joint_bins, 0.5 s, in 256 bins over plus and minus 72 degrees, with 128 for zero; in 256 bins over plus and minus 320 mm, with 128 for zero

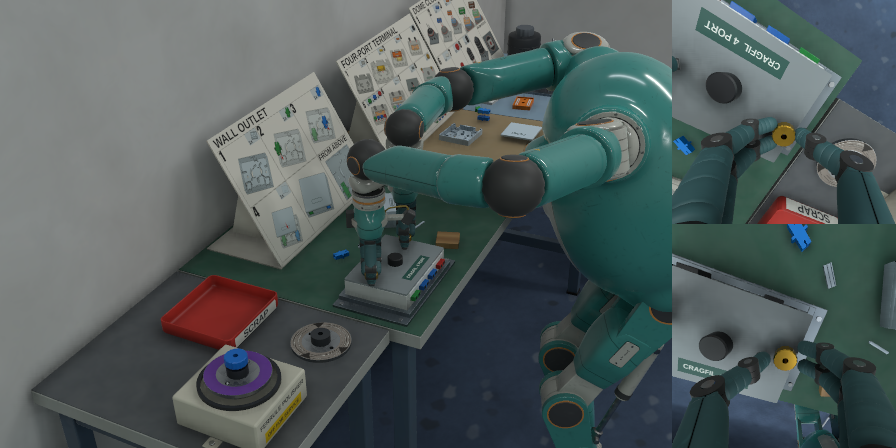R joints 114 -1 -64 59 81 -97 168, 421 215 69, 0 0 -100, 8 -100 0, 29, tips 0 -24 145, 12 23 146, -12 22 146. L joints 101 91 -81 107 -80 81 137, 468 358 71, 0 0 -100, -16 99 0, 17, tips 0 19 145, 12 -16 146, -12 -15 146. Torso joints 426. Base. Camera 231 1688 955, 19 -85 -50, -98 -19 -5

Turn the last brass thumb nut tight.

129 129 125 130 131 130 35 59 128 128 128 128 128 128 128 128 128 123 127 134 127 126 129 30 5 128 127 128 128 128 128 128 129 128 128 128 128 128
